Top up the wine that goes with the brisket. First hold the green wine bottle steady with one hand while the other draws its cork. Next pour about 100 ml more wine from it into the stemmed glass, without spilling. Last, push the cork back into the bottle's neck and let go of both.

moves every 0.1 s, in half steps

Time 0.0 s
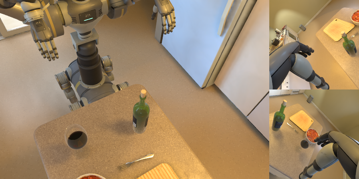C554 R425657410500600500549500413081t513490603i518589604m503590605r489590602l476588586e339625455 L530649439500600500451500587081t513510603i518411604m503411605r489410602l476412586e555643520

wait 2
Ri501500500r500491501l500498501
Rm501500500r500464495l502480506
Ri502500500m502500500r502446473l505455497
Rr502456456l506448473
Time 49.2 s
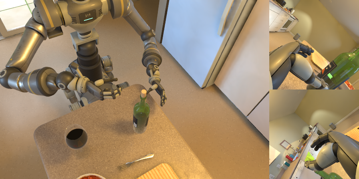C554 R489673380593500537537500407036t512515605i520564605m505564605r492534555l482533550e369702408 L531740410449501414414507551081t512510603i517411604m503410605r489410602l476412586e529747537

done
